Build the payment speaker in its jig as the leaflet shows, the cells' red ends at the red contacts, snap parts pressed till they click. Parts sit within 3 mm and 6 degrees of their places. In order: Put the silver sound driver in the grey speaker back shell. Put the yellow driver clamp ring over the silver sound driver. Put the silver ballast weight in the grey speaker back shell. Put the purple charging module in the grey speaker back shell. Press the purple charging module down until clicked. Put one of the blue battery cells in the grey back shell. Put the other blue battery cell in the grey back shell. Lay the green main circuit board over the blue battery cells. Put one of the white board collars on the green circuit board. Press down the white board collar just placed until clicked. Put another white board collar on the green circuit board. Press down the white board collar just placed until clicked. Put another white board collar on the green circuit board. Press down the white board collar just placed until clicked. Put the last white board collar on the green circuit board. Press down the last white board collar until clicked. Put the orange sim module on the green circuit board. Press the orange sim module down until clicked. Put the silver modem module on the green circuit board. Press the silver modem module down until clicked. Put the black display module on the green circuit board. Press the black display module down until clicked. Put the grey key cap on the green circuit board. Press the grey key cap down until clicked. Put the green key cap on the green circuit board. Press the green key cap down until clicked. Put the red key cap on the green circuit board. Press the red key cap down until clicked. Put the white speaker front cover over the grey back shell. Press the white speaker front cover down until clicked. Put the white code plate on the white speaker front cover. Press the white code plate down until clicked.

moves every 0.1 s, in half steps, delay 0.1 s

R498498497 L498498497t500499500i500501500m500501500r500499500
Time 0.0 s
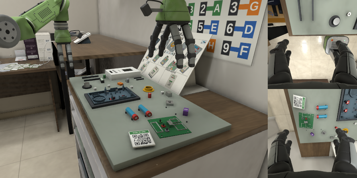C522 R527525378500600500460500592126t518426647i518574647m482574647r482426647e476477321 L422549462500600500540500408126t518574647i518426647m482426647r482574647e398509391

R501498492502500499500t500506500i500494500m500494500r500506500 L503498498500502500500t500494500i500506500m500506500r500494500
R506498485502500496500t500512500i500489500m500489500r500511500 L508498497500506500500t500488500i500512500m500512500r500488500
R522500470502502493500t500511500i500489500m500489500r500511500 L521498488500514503500t500489500i500512500m500512500r500488500
R539502452504504489500t500509499i500489499m500489499r500510499 L537498476500524503500t500491500i500511500m500511500r500489500
R555516431508504484500t500506500i500489500m500489500r500511500 L556498458499536506500t500494500i500511500m500511500r500489500
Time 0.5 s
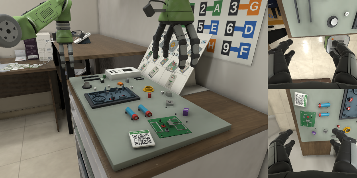C522 R531525374503600501461500592108t518438647i518562647m482562647r482438647e476479319 L425549461499600500533500406107t518562647i518439647m482439647r482561647e399509391

R570536414508504478500t500505500i500489500m500489500r500511500 L573496440499548506500t500495500i500511500m500511500r500489500
R580556404509504475500t500505500i500488500m500488500r500512500 L583496424501554507500t500495500i500511500m500511500r500489500
R581570403507506474500t500507500i500489500m500489500r500511500 L589498412501556507500t500493500i500511500m500511500r500489500
R574576413509506475500t500508500i500489500m500489500r500511500 L594500403499556508500t500492500i500511500m500511500r500489500
R561574429507504479500t500508500i500488500m500488500r500512500 L598500395501556507500t500491500i500512500m500512500r500488500e532488460
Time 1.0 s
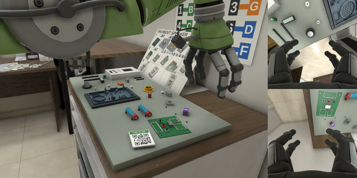C522 R551538353523597508465500594081t518448647i518545647m482545647r482454647e477497305 L446549443492600502489501401081t518552647i518455647m482455647r482545647e406507384

R542562449505502483500t500509500i500488500m500488500r500512500 L598500382501556507500t500491500i500512500m500512500r500488500e527488453
R524546469503502490500t500509500i500488500m500488500r500512500 L595498369502556506500t500491500i500512500m500512500r500488500e527496451
R510526484t500509500i500489500m500489500r500512500e501514494 L590498358502556506500t500492500i500511500m500511500r500490500e527506451
Rt500511500i500495500m500495500r500505500e500500497 L584498348504556505500t500490500i500506500m500506500r500494500e527502451
Rt500512500i500495500m500495500r500505500 L570502340504556505500t500488500i500504500m500504500r500496500
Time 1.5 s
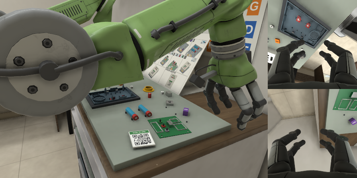C522 R561550343532594511467500594048t518463647i518528647m482528647r482472647e476509296 L474549407488599511437500422049t518537647i518472647m482472647r482528647e414506368

Rt500512500 L551506338504554505500t500498499i500503499m500503499r500497499
Rt500513497i500478493m500478493r500522493 L511516352502548503500t500486496i500522493m500522493r500478493
Rt500502500i500499500m500499500r500501500e503496500 L459526377502540503500t500496500i500501500m500501500r500499500e445534459
Rt500500501e503494500 L418530415501528502500t500490498i500511497m500511497r500489497e415544473
L397526454500516500500t500502502i500489503m500489503r500511503
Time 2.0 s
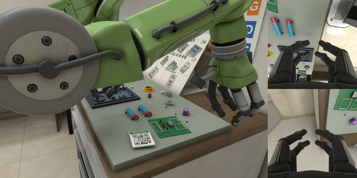C522 R561550343532594511467500594029t518475646i518520646m482520646r482479646e476508296 L474553373490598520411500454026t518524646i518482645m482482645r482518645e405512356

L416516480498508501500
L458506495498502501500r500509502
hold
hold
R502500499502500499500
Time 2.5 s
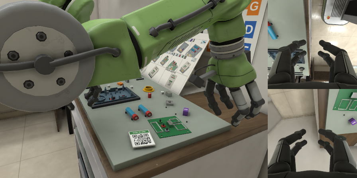C522 R560550344532594511467500594033t518475647i518525647m482525647r482475647e476508296 L463556370491598519410500457036t518526647i518474647m482474647r482526647e394514355

hold
hold
L492498499
hold
hold
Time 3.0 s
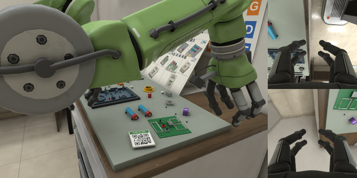C522 R560550344533594512467500594034t518475647i518525647m482525647r482475647e476509296 L463555370491598519410500457036t518526647i518474647m482474647r482526647e394514355

hold
L499500498 B500502500
B502509500
B504519500
B506529499
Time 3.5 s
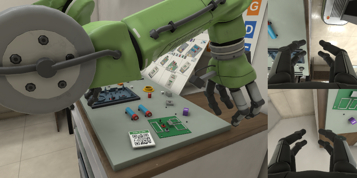C522 R560550345532594512467499594034t518475647i518525647m482525647r482475647e476509298 L463555371490598520410500457036t518526647i518474647m482474647r482526647e394514357

B508538499
B509546499
B511553500
B512558499
B513562499
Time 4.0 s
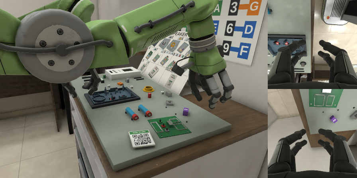C522 R555550371533594512467500594034t518475647i518525647m482525647r482475647e470508324 L457556398491598520410500457036t518526647i518474647m482474647r482526647e388514384

B512563499
R497498500 B512564499
B512563499
B512561499
B511555499
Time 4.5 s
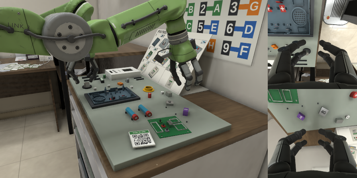C522 R548550401533594512467500594034t518475647i518525647m482525647r482475647e464509351 L451556428491598519410500457036t518526647i518474647m482474647r482526647e382514410

B510549499
B509542499
B507535500
B505525500
B503515500
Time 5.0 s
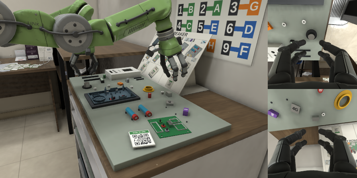C522 R543550425533594511467500595034t518475647i518525647m482525647r482475647e459509377 L446556452491598519410500457036t518526647i518474647m482474647r482526647e377514437

hold
hold
hold
hold
hold
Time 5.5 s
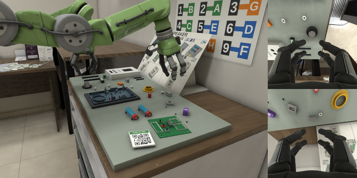C522 R543550424533594512468499595034t518475647i518525647m482525647r482475647e458509379 L446555452491598520410500457036t518526647i518474647m482474647r482526647e377514439

hold
R499498496 L497506502
R505498483 L499514498
R513498462500500503500 L501524494500498500500
R523498441499500506500 L502528493
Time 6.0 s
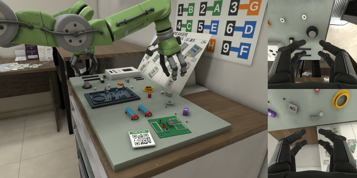C522 R545550422532594511467500595034t518475647i518525647m482525647r482475647e459509377 L446559453491598519410500457036t518526647i518474647m482474647r482526647e377516439

R533498418498500507500 L503526495500498500500
R540500402496498508500 L503520498
R544500391496498508500
R546496390496498508500 L497502500
R544498391496500508500
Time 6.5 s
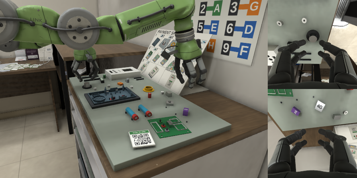C522 R556550397525596509466500594034t518475647i518525647m482525647r482475647e468504368 L447563452490598519410500456036t518526647i518474647m482474647r482526647e377520439

R542502398496500508500
R533510413496500508500
R527514431
R517514456498500501500
R507510477498500501500
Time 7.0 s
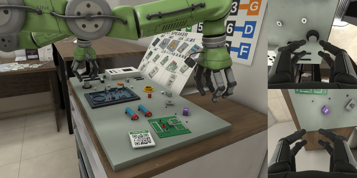C522 R565554377519598507466500594034t518475647i518525647m482525647r482475647e477498359 L447563452490598519410500456036t518526647i518474647m482474647r482526647e377520439

R501504492
hold
hold
hold
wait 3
R494496499 L500500500
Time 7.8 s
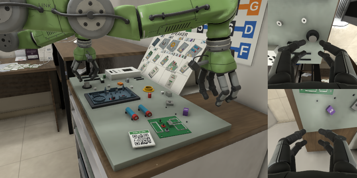C522 R566554376519598507466500594034t518475647i518525647m482525647r482475647e478498359 L447563452490598519410500456036t518526647i518474647m482474647r482526647e377520439

hold
hold
hold
L496504501
L496512501502498499500
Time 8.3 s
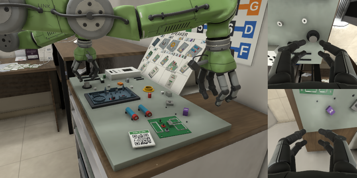C522 R565554375519598507466500594034t518475647i518525647m482525647r482475647e477498359 L447563452490598519410500456036t518526647i518474647m482474647r482526647e377520439

L497518500
L497522500t500497500i500503500m500503500r500497500
L497520500t500494500i500505500m500505500r500495500
L498516501i500505500m500505500
Lt500494500i500505500m500505500r500495500
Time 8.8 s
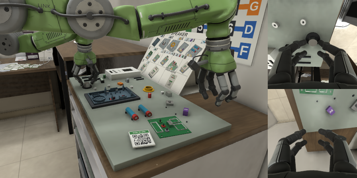C522 R565554375519598507466500594034t518475647i518525647m482525647r482475647e477498359 L447569452490598520411500455027t518521647i518478647m482478647r482522647e377524439

L497502500t500494500i500505500m500505500r500495500
Lt500494500i500505500m500505500r500495500
Lt500500499i500501500m500505500r500495500
Lt500501499m500505500r500495500
Lm500505500r500495500
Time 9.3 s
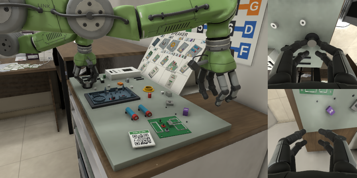C522 R565554375519598507466500594034t518475647i518525647m482525647r482475647e477498359 L447569452491598520411501455023t518519647i518479647m482485647r482515647e377524439

Lm500505500r500495500
Lm500505500r500495500
Lm500505500r500495500
Lm500506500r500495500
Lm500505500r500495500
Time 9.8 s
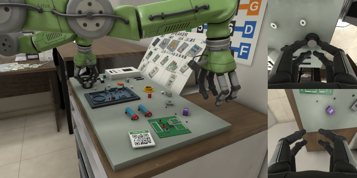C522 R565554375519598507466500594034t518475647i518525647m482525647r482475647e477498359 L447569452491598520411501455024t518519647i518479647m482492647r482508647e377524439

Lt500494498i500510496m500508496r500492496
Lt500487495i500520492m500516491r500484491
Lt500482493i500526489m500522486r500478486
hold
Lt500483493r500479488
Lm500521488
L498498501
L498494501
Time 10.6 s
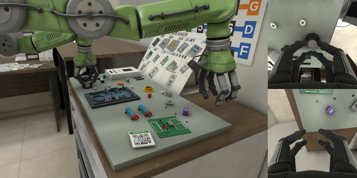C522 R565554375519598507466500594034t518475647i518525647m482525647r482475647e477498359 L447569452490598520411500455019t518517646i518482646m482495645r482505645e377524439

L497486500
L499478498500502500500
L504464492500506500500
L510456480500512500500
L522454463500524500500
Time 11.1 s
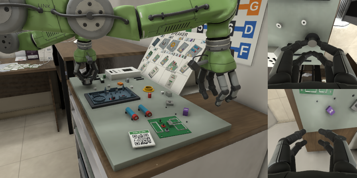C522 R565554375519598507466500594034t518475647i518525647m482525647r482475647e477498359 L448562450492598520409501459019t518517646i518482646m482495645r482505645e378520438

L532462444500536500500
L543476425500548500500
L552488414499554498500
L555496408497558500500e547498473
L553502412499556498500e545496473
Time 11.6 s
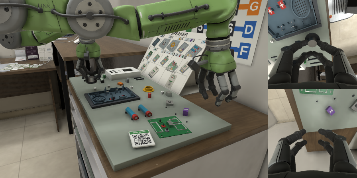C522 R565554375519598507466500594034t518475647i518525647m482525647r482475647e477498359 L461557431500598522400500501019t518517646i518482646m482495645r482505645e388516434

L545508424499550498500
L534512440499540498500
L523512461499526498500
L512510480499514498500
L502506493
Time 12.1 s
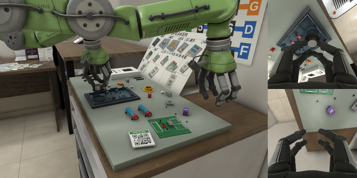C522 R566554375519598507466500594034t518475647i518525647m482525647r482475647e477498359 L470559417507597521405500530019t518517646i518482646m482495645r482505645e394516429

L499500498
hold
hold
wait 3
L495504504498502501500
L494510505497502502500
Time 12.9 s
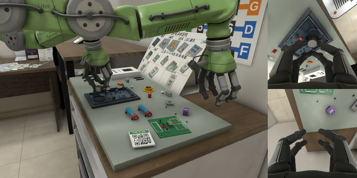C522 R565554375519598507466500594034t518475647i518525647m482525647r482475647e477498359 L470560417507598520405500532019t518517646i518482646m482495645r482505645e395517429

L494518505
L495522504
L497526502
L497526502t500487495i500518494m500516492r500484492
L497520502t500495498i500506498m500506497r500494497
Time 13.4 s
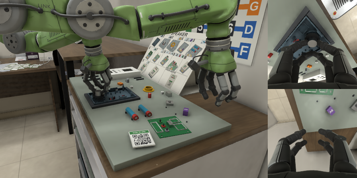C522 R565554375519598507466500594034t518475647i518525647m482525647r482475647e477498359 L470566418506598520405500532019t518517646i518482646m482495645r482505645e394520430

L498514501t500501500i500499500m500499500r500501500
Lt500502500m500499500r500501500
L496502501t500502500i500499500m500499500r500501500
Lt500502500i500498500m500498500r500502500
Lt500505500i500495500m500493500r500507500
